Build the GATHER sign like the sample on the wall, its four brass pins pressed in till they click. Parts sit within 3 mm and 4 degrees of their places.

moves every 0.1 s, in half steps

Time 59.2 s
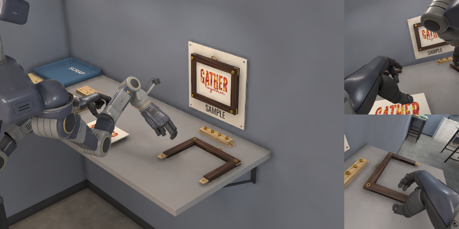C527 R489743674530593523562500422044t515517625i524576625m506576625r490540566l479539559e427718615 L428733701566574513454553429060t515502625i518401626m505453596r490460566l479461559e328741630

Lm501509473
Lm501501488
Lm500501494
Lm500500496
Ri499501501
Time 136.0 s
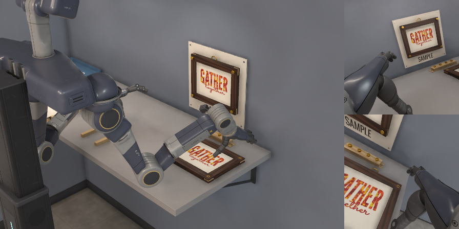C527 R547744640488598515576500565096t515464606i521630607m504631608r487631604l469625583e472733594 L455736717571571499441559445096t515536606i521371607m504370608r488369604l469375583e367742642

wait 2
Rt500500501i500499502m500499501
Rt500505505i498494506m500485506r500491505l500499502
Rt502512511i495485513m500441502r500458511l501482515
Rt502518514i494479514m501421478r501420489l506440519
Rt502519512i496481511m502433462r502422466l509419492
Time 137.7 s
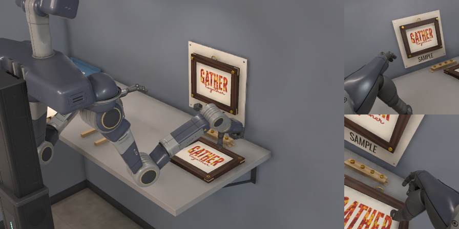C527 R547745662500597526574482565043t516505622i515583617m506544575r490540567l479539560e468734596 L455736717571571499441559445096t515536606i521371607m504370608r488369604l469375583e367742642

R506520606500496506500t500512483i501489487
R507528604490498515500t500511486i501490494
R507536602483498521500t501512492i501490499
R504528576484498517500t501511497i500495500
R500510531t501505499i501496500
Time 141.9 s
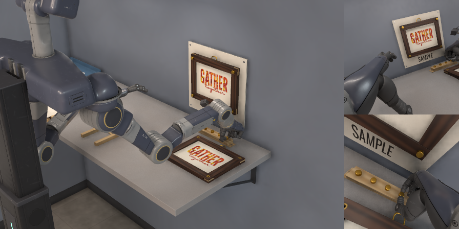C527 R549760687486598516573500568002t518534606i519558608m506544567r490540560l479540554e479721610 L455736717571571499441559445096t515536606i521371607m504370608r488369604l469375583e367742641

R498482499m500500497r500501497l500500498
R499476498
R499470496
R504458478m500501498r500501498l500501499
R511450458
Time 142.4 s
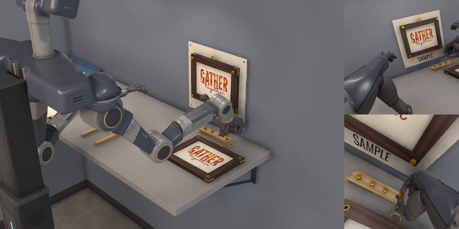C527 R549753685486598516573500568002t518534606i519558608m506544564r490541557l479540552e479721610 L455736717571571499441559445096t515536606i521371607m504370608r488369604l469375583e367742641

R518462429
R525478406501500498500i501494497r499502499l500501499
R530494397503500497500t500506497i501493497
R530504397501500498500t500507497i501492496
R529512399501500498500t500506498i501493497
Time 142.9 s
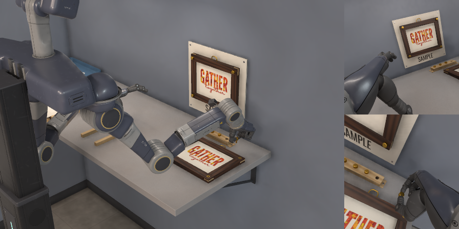C527 R557748661488598517574497568003t518534606i518558608m506545563r490543556l478542551e480726601 L455736717571571499441559445096t515536606i521371607m504370608r488369604l469375583e367742641

R525516408t500504498i501495497
R511516447
R497514488
hold
R497502503
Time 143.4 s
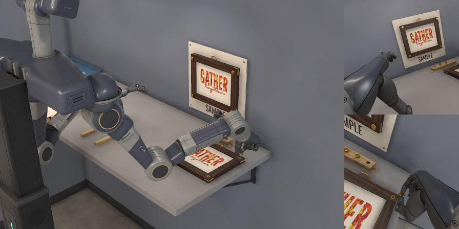C527 R560752649488598518573497568003t518534606i518558608m506545563r489543556l478542551e479728596 L455736717571571499441559445096t515536606i521371607m504370608r488369604l469375583e367742642

hold
hold
hold
hold
hold
R496496501
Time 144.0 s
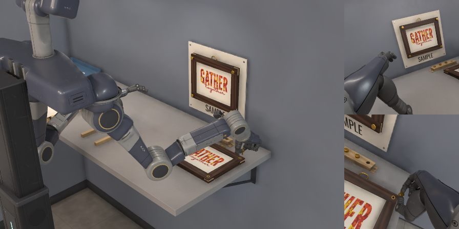C527 R560752649488598518573497568003t518534606i518558608m506545563r489543556l478542551e479728596 L455736717571571499441559445096t515536606i521371607m504370608r488369604l469375583e367742642

hold
hold
hold
R493510504
R488520509
R490520509
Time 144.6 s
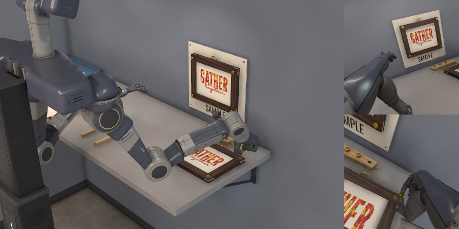C527 R558754650488598517573497568003t518534606i518558608m506545563r489543556l478542551e478729596 L455736717571571499441559445096t515536606i521371607m504370608r488369604l469375583e367742642

R495514503501500498500
R498510499
R499508498
R499508498
R498506499
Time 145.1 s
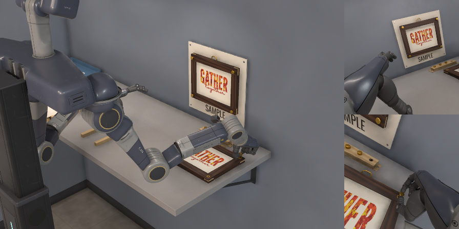C527 R558758651489598518573496568003t518534606i518558608m506545563r489543556l478542551e477730596 L455736717571571499441559445096t515536606i521371607m504370608r488369604l469375583e367742642

R498504499
hold
Rt500505498i501493497
Rt500506498
Rt501507497i502491496
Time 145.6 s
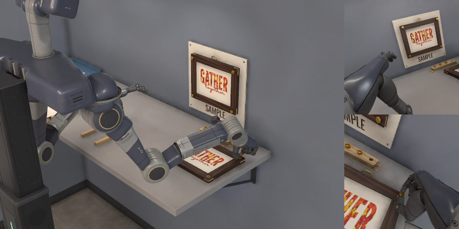C527 R558758651489598518573495568003t518534606i518558608m506545563r489543556l478542551e476730596 L455736717571571499441559445096t515536606i521371607m504370608r488369604l469375583e367742642

Rt501509496i502490494
R495502497t501510496i502489494
R495504497
R495506497
R498510499
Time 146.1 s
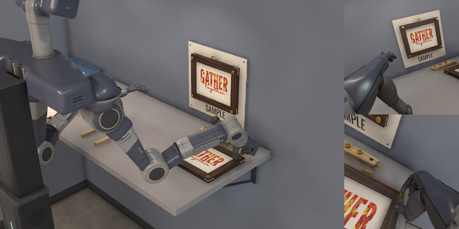C527 R558758651490598518573495568002t518534606i518558608m506545563r489543556l478542551e476730596 L455736717571571499441559445096t515536606i521371607m504370608r488369604l469375583e367742642

R498512499
hold
Rt501507497i502492496
Rt500503499i500497499
Rt500499500i500501500
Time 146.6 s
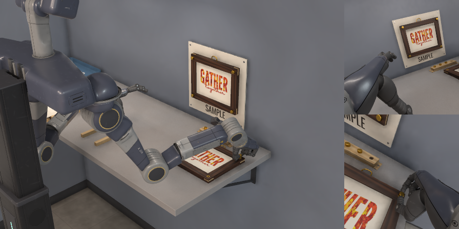C527 R558759651489598518573495568003t518534606i519558608m506545563r489543556l478542551e476730595 L455736717571571499441559445096t515536606i521371607m504370608r488369604l469375583e367742642

Rt500498500i500502500
R498502499t500496500i500503500
Rt500495502i500504500
R498498499t499493501i498508500m500499505r500498504l501498504
Rt499496500i499506500m500498507l500499503
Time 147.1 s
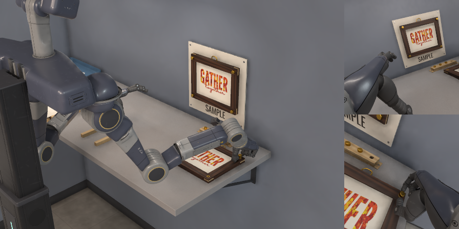C527 R558760651489598518573496568011t518528607i518563608m506545564r490543556l478542551e476731595 L456736717571571499441559445096t515536606i521371607m504370608r488369604l469375583e367742642

Ri499504500m500499509r500498507l501498506
Rm500500506
Rm500501504r500500502l500500503
Rr500500502l500500502
R498494499r500500502
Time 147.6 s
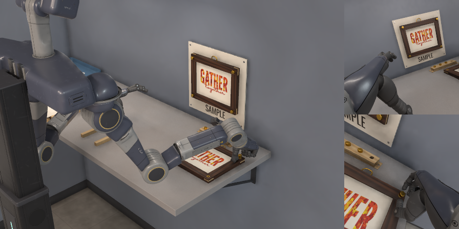C527 R558760651489598518573496568015t517526606i517567608m506544573r490541563l478540557e476731595 L455736717571571499441559445096t515536606i521371607m504370608r488369604l469375583e367742642

R498476499m500500501l501499502e505492511
R501460502r500500502l501500501
R510470514l501500501
R519490524r500499501
R515508517
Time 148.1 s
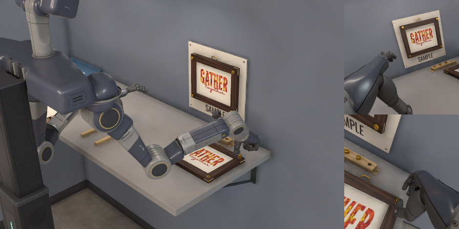C527 R560754653489598518573496568015t517526606i517567608m506544574r490541565l479539559e479727598 L455736717571571499441559445096t515536606i521371607m504370608r488369604l469375583e367742641

R505520505
R498524499
R495526497
R491534498
R491540498t500499503
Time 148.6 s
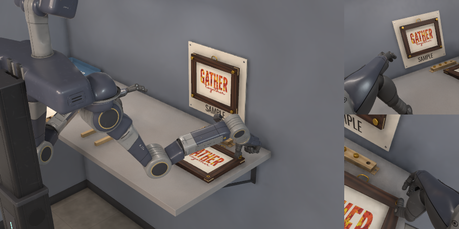C527 R561758654490598518574495568012t517528603i517568608m506544574r490540566l479539559e479727598 L455736717571570499441559445096t515536606i521371607m504370608r488369604l469375583e367741641

R494540500t500498503
Rt500497504
Rt499496505
Rt499496506
R496526501t499495507
R498514501
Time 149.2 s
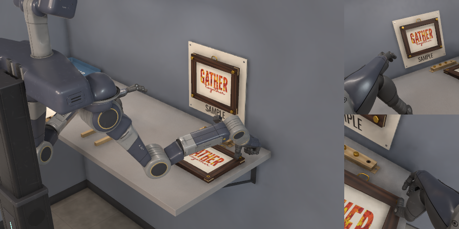C527 R561759654490598518574495568012t518528603i517568608m506544574r490540566l479539559e479728598 L455736717571570499441559445096t515536606i521371607m504370608r488369604l469375583e367742642

R501498502t498495507
R503484503t498494507
R501470502t499495505
R493450506t500499501
R486440516505500495500t501503497
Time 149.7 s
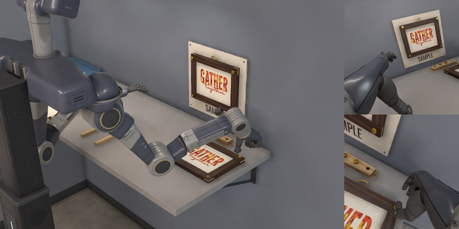C527 R561751656490598518573495568018t516522611i517568608m506544574r490540566l479539559e480726600 L456736717571571499441559445096t515536606i521371607m504370608r488369604l469375583e367742642

R472456543511500487500t501504496
R459480569516500481500t501503496
R454498583515500486500
R453504587509500494500
R455512587499500504500
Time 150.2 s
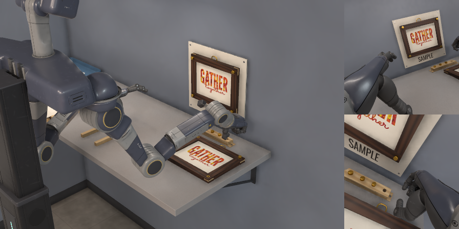C527 R550748677499596528572481567014t517526606i517568608m506544574r490540566l479539559e472729602 L455736717571571499441559445096t515536606i521371607m504370608r488369604l469375583e367742641

R459518586491500513500
R462522583484500519500
R466524573480500520500
R478514543487500512500
R490502511
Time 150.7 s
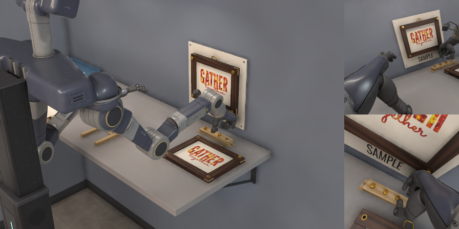C527 R542753694486598515574500568014t517526606i517568608m506544574r490540566l479539559e476720614 L455736717571571499441559445096t515536606i521371607m504370608r488369604l469375583e367742641

R497498497
hold
R501500498
R501512498
R499526496
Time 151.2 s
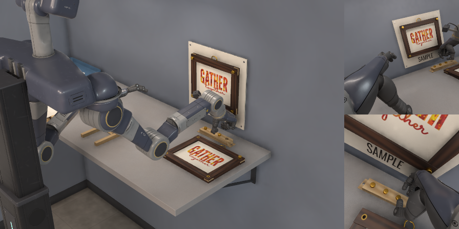C527 R542755694486598515574500568014t517526606i517568608m506544574r490540566l479539559e476720614 L455736717571571499441559445096t515536606i521371607m504370608r488369604l469375583e367742641

R499530496
R499524496
R499516496
R498508499
R498502499
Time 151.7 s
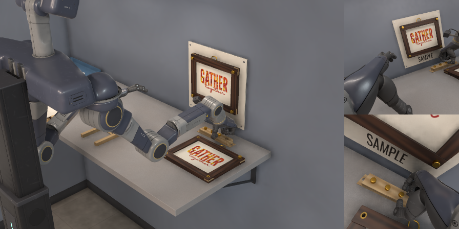C527 R542760694486598515574500568014t517526606i517568608m506544574r490540566l479539559e475721613 L455736717571571499441559445096t515536606i521371607m504370608r488369604l469375583e367742641

hold
R499498498t500503500i500496500
Rt500504500i501495500
R499500498
Rt500503500i501495500
Ri500495500
